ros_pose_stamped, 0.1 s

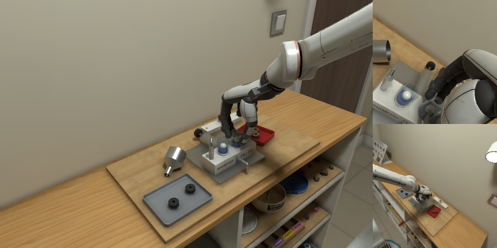R 558 -18 104, 2 3 -100, 100 0 2, 28, tips 21 40 177, 34 87 178, 9 91 178, -14 60 82, -30 58 74. Base. Camera 63 507 577, 70 -49 -52, -59 -81 -4
pose: {position: {x: 0.5577, y: -0.0181, z: 0.1036}, orientation: {x: -0.706, y: -0.708, z: -0.019, w: 0.005}}
gripper: {position: 0.0279}
thumb: {thumb_x: 0.0213, thumb_y: 0.0401, thumb_z: 0.1767}
index: {index_x: 0.0337, index_y: 0.0874, index_z: 0.1783}
middle: {middle_x: 0.0091, middle_y: 0.0912, middle_z: 0.1776}
ring: {ring_x: -0.0139, ring_y: 0.0599, ring_z: 0.0821}
little: {little_x: -0.0305, little_y: 0.0584, little_z: 0.0744}
base: {forward: 0.0000, left: 0.0000, turn_left: 0.000}

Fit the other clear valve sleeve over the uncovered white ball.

pose: {position: {x: 0.5572, y: -0.0187, z: 0.1000}, orientation: {x: -0.706, y: -0.708, z: -0.020, w: 0.004}}
gripper: {position: 0.0131}
thumb: {thumb_x: 0.0222, thumb_y: 0.0467, thumb_z: 0.1755}
index: {index_x: 0.0329, index_y: 0.0834, index_z: 0.1773}
middle: {middle_x: 0.0090, middle_y: 0.0884, middle_z: 0.1766}
ring: {ring_x: -0.0141, ring_y: 0.0602, ring_z: 0.0825}
little: {little_x: -0.0300, little_y: 0.0584, little_z: 0.0742}
